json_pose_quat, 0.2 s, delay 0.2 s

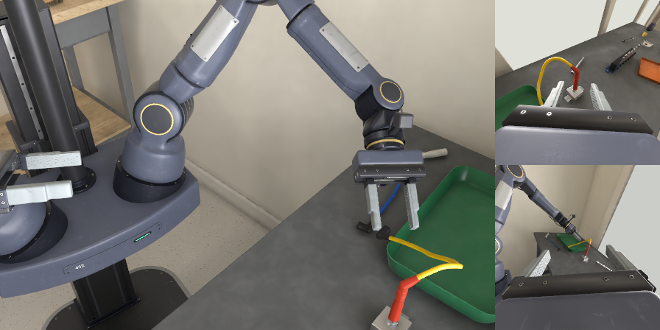R 328 -67 1194, 39 92 -7, 88 -35 33, 110. L 565 362 1035, 73 -49 -48, -56 -83 1, 50. Camera 888 -152 1634, -63 43 -65, 57 82 -1
{"right": {"position": [0.328, -0.067, 1.194], "rotation": [0.274, -0.532, -0.502, -0.624], "gripper": 0.110}, "left": {"position": [0.565, 0.362, 1.035], "rotation": [0.152, 0.823, -0.248, 0.488], "gripper": 0.050}}

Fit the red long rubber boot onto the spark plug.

{"left": {"position": [0.562, 0.364, 1.038], "rotation": [0.153, 0.823, -0.249, 0.487]}}
